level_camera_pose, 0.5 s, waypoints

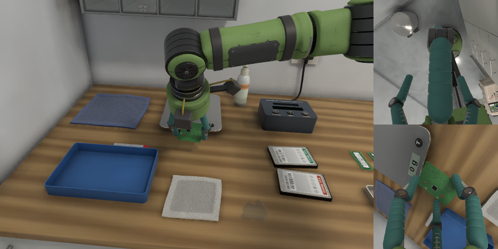R 21 334 509, 9 89 45, 76 23 -61, 63. L -128 110 -24, 0 100 0, 8 0 100, 102. Camera 401, 2 54 84, 100 -3 0
R505584377509589545576523439063 L468528244500600500508500600102

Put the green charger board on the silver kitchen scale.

R507583408493589545592523469054
